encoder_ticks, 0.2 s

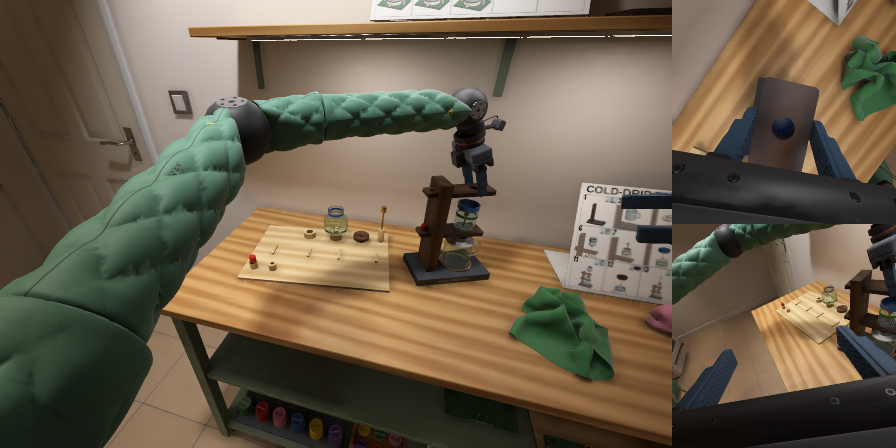R joints 33 51 -1 129 -68 69 -16, 600 -246 400, 23 93 -28, 96 -26 -7, 110. L joints 102 18 -96 74 -75 70 -9, 940 -88 279, 15 -31 -94, -90 -43 0, 58. Torso joints 593. Camera 148 26 595, 81 28 -52, 32 -95 -1
2423,2631,2034,3513,1272,2832,1866,110,3210,2248,952,2887,1191,2848,1941,58,593

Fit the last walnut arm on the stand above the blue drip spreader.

2423,2631,2034,3512,1272,2832,1865,110,3211,2254,952,2894,1192,2850,1940,47,593
